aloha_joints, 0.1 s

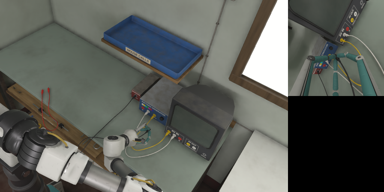R joints 53 72 -105 124 -26 -63 -67, 552 -312 104, 87 -10 -49, -49 6 -87, 7, tips 0 -8 198, 11 4 199, -10 3 199. Torso joints 394. Base. Camera -183 -690 1283, 58 34 -74, 57 -81 8
[0.917, 1.257, -1.837, 2.172, -0.452, -1.100, -1.167, 0.04, 0.000, -0.008, 0.198, 0.011, 0.004, 0.199, -0.010, 0.003, 0.199, 0.394, 0.000, 0.000, 0.000]

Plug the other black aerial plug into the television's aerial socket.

[0.878, 1.387, -1.824, 2.105, -0.567, -0.956, -1.050, 0.00, 0.000, -0.006, 0.197, 0.002, 0.001, 0.196, -0.001, 0.001, 0.196, 0.394, 0.000, 0.000, 0.000]
